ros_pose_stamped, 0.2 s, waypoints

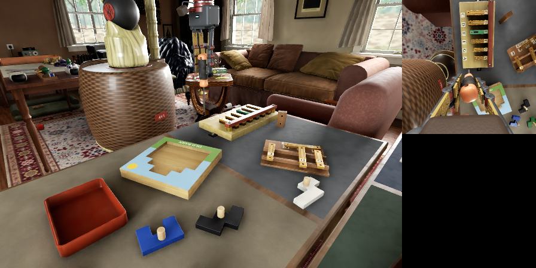R 374 65 233, 1 0 -100, 99 -16 1, 35. Camera 850 -544 348, -57 70 -43, 78 63 -1
pose: {position: {x: 0.3736, y: 0.0652, z: 0.2332}, orientation: {x: 0.762, y: 0.647, z: 0.005, w: 0.004}}
gripper: {position: 0.0352}

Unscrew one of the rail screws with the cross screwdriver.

pose: {position: {x: 0.3747, y: 0.0703, z: 0.2519}, orientation: {x: 0.762, y: 0.647, z: 0.004, w: 0.003}}
gripper: {position: 0.0263}
